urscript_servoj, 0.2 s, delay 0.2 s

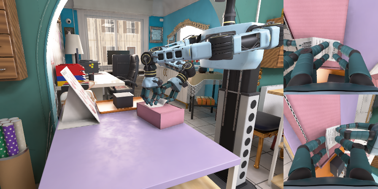R joints 76 26 -110 124 16 -91 113, 446 -46 908, 76 -1 -65, 65 -7 76, 21, tips 19 -19 130, 19 18 131, -19 18 131, -19 -19 131. L joints 80 -2 -92 54 86 -84 -119, 520 -36 897, -6 0 -100, 99 9 -6, 8, tips 18 13 131, 19 -12 131, -19 -12 131, -19 13 132. Torso joints 721. Base. Camera 908 674 1130, -41 -88 -23, -90 43 -1
servoj([1.3203, 0.4608, -1.9178, 2.1669, 0.2846, -1.5969, 1.9663]) # right
rq_move(208) # right
set_thumb([0.019, -0.019, 0.130]) # right
set_index([0.019, 0.018, 0.131]) # right
set_middle([-0.019, 0.018, 0.131]) # right
set_ring([-0.019, -0.019, 0.131]) # right
servoj([1.3943, -0.0303, -1.6016, 0.9363, 1.4934, -1.4740, -2.0792]) # left
rq_move(236) # left
set_thumb([0.018, 0.013, 0.131]) # left
set_index([0.019, -0.012, 0.131]) # left
set_middle([-0.019, -0.012, 0.131]) # left
set_ring([-0.019, 0.013, 0.132]) # left
set_torso([0.721])
set_base([0.000, 0.000, 0.0000])

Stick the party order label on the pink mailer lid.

servoj([1.3201, 0.4601, -1.9175, 2.1641, 0.2857, -1.5950, 1.9651]) # right
set_thumb([0.019, -0.018, 0.131]) # right
set_ring([-0.019, -0.018, 0.131]) # right
servoj([1.3706, -0.0227, -1.6080, 0.9313, 1.4822, -1.4577, -2.0893]) # left
rq_move(235) # left
set_ring([-0.019, 0.012, 0.131]) # left
set_base([0.000, 0.000, -0.0004])
